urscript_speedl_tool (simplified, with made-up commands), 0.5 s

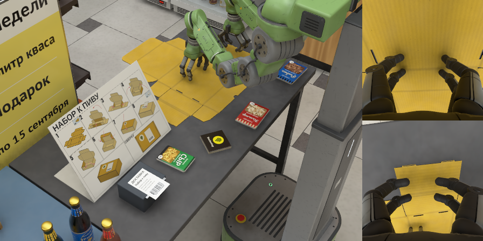R 242 1269 1766, 6 100 -6, 74 -9 -67, 46, tips 18 -31 131, 18 31 131, -18 31 131, -18 -31 130. L 62 1279 1611, 0 100 0, -68 0 -74, 76, tips 19 46 147, 18 -46 146, -18 -46 147, -18 46 147. Base. Camera 1298, 0 70 71, 100 0 0

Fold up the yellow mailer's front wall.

right: speedl(in_tool([-0.118, 0.187, -0.002, 0.26, 0.01, -0.05]), a=5)
right: rq_move(162)
right: set_thumb([0.000, 0.000, 0.000])
right: set_index([0.000, 0.000, 0.000])
right: set_middle([0.000, 0.000, 0.000])
right: set_ring([0.000, 0.000, 0.000])
left: speedl(in_tool([0.035, 0.027, 0.021, -0.01, 0.00, -0.14]), a=5)
left: rq_move(101)
left: set_thumb([0.000, 0.000, 0.000])
left: set_index([0.000, 0.000, 0.000])
left: set_middle([0.000, 0.000, 0.000])
left: set_ring([0.000, 0.000, 0.000])
set_base([0.000, 0.000, 0.000])
